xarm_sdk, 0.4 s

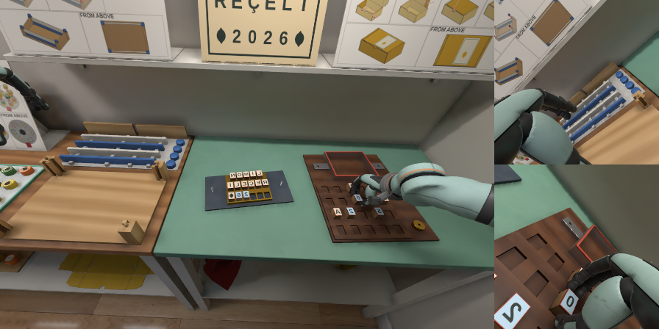R 511 -401 33, 0 -1 -100, 100 -9 0, 29, tips 12 18 104, 20 60 105, 5 60 105. L 523 303 328, 0 1 -100, -100 0 0, 81, tips 13 10 103, 18 -89 104, 3 -90 105. Base. Camera 206 -12 509, 71 -11 -70, -13 -99 3
right.set_servo_cartesian([511.4, -401.3, 33.4, 179.9, 0.3, 85.1])
right.set_gripper_position(308)
right.move_thumb(12.4, 18.2, 104.2)
right.move_index(20.2, 59.7, 105.0)
right.move_middle(5.0, 60.3, 104.9)
left.set_servo_cartesian([523.0, 303.0, 328.5, 179.9, 0.3, -89.9])
left.set_gripper_position(850)
left.move_thumb(12.7, 10.3, 103.3)
left.move_index(17.8, -89.0, 104.3)
left.move_middle(3.4, -89.5, 105.2)
base.move(0.0, 0.0, 0.0)

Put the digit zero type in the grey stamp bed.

right.set_servo_cartesian([511.4, -400.8, 31.9, 180.2, 0.2, 85.1])
right.set_gripper_position(195)
right.move_thumb(12.4, 22.3, 104.2)
right.move_index(20.2, 53.3, 105.1)
right.move_middle(4.9, 53.4, 104.6)
left.set_servo_cartesian([523.1, 302.6, 328.5, 179.9, 0.3, -89.9])
